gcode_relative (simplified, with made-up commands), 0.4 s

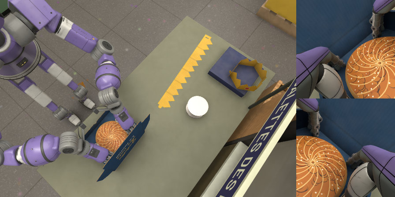R 612 -79 20, -3 5 -100, 98 22 -2, 96, tips 15 -10 124, 21 103 125, 4 103 125, -12 104 122. L 610 75 20, -2 -5 -100, -98 18 1, 96, tips 15 10 124, 21 -103 125, 4 -104 125, -12 -104 122. Base. Camera 825 -4 1018, -20 25 -95, 79 61 0

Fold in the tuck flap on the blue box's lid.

T1 G91 G1 X-1.7 Y-1.1 Z45.6 A0.4 B0.0 C0.0 S96.0
T1 M100 (thumb) 0.1 -1.0 -0.6
T1 M100 (index) 0.0 1.4 -0.7
T1 M100 (middle) 0.0 1.9 0.0
T1 M100 (ring) 0.0 1.4 0.0
T2 G91 G1 X-1.9 Y1.3 Z46.7 A-0.4 B0.1 C-0.2 S96.0
T2 M100 (thumb) 0.0 1.0 -0.6
T2 M100 (index) 0.0 -1.2 -0.4
T2 M100 (middle) 0.0 -1.6 0.0
T2 M100 (ring) 0.0 -1.5 0.0
